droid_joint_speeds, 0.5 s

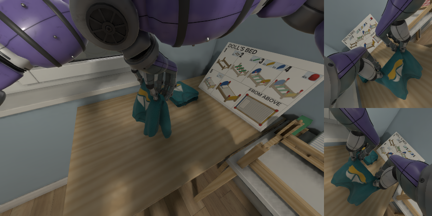R joints 156 20 -100 113 92 -110 136, 468 -63 995, 1 -2 -100, 63 -77 2, 2, tips 16 33 125, 22 50 126, 7 52 126, -12 48 121. L joints 128 21 -73 74 111 -78 -36, 561 -30 993, 0 -2 -100, 0 100 -2, 2, tips 15 -34 125, 22 -51 126, 4 -51 126, -13 -47 121. Torso joints 299. Base. Head -12 42. Camera 201 -17 1186, 72 -15 -67, -20 -98 0

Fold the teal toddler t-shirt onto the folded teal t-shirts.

[0.00, 0.00, 0.00, 0.00, 0.00, 0.00, 0.00, 1.00, 0.000, 0.000, 0.000, 0.000, 0.000, 0.000, 0.000, 0.000, 0.000, 0.000, 0.000, 0.000, 0.00, 0.00, 0.00, 0.01, 0.00, 0.00, 0.00, 1.00, 0.000, 0.000, 0.000, 0.000, 0.000, 0.000, 0.000, 0.000, 0.000, 0.000, 0.000, 0.000, 0.000, 0.121, -0.138, 0.113, 0.00, 0.00]
